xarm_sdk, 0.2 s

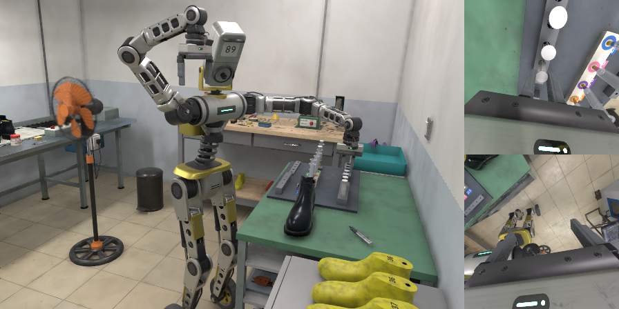R 251 -316 516, 0 0 -100, 0 -100 0, 110. L 553 332 124, 1 0 -100, -93 -37 0, 22. Base. Camera 1168 -1156 624, -63 72 -28, 74 67 4
right.set_servo_cartesian([251.3, -316.0, 516.4, -179.9, 0.0, 0.0])
right.set_gripper_position(850)
left.set_servo_cartesian([553.2, 332.1, 123.7, -179.7, -0.1, -68.4])
left.set_gripper_position(173)
base.move(0.0, 0.0, 0.0)

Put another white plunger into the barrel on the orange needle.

right.set_servo_cartesian([251.3, -315.8, 516.4, -179.9, 0.0, 0.0])
left.set_servo_cartesian([553.2, 332.1, 134.7, -179.8, -0.1, -68.5])
left.set_gripper_position(111)
